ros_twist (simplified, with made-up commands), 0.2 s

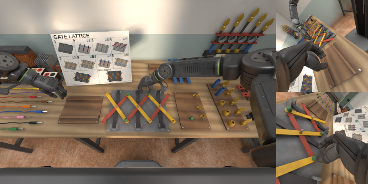R 507 -41 53, 0 -2 -100, 18 98 -2, 25, tips 12 19 105, 20 56 105, 5 56 105, -9 34 54, -18 33 49. L 411 362 151, 0 0 -100, 0 100 0, 20, tips 13 -23 104, 20 -56 105, 6 -56 105, -8 -34 56, -18 -33 50. Base. Head 0 55. Camera 120 1 599, 58 0 -82, 0 -100 0

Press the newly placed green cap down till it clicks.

right_twist: {linear: {x: 0.000, y: 0.000, z: 0.052}, angular: {x: 0.00, y: 0.00, z: 0.00}}
right_gripper: {position: 0.009}
right_thumb: {thumb_x: 0.000, thumb_y: 0.007, thumb_z: 0.000}
right_index: {index_x: 0.000, index_y: 0.000, index_z: 0.000}
right_middle: {middle_x: 0.000, middle_y: 0.000, middle_z: 0.000}
right_ring: {ring_x: 0.000, ring_y: 0.000, ring_z: 0.000}
right_little: {little_x: 0.000, little_y: 0.000, little_z: 0.000}
left_twist: {linear: {x: 0.000, y: 0.000, z: 0.000}, angular: {x: 0.00, y: 0.00, z: 0.00}}
left_gripper: {position: 0.020}
left_thumb: {thumb_x: 0.000, thumb_y: 0.000, thumb_z: 0.000}
left_index: {index_x: 0.000, index_y: 0.000, index_z: 0.000}
left_middle: {middle_x: 0.000, middle_y: 0.000, middle_z: 0.000}
left_ring: {ring_x: 0.000, ring_y: 0.000, ring_z: 0.000}
left_little: {little_x: 0.000, little_y: 0.000, little_z: 0.000}
cmd_vel: {linear: {x: 0.000, y: 0.000}, angular: {z: 0.00}}
head: {pan: 0.00, tilt: 0.00}
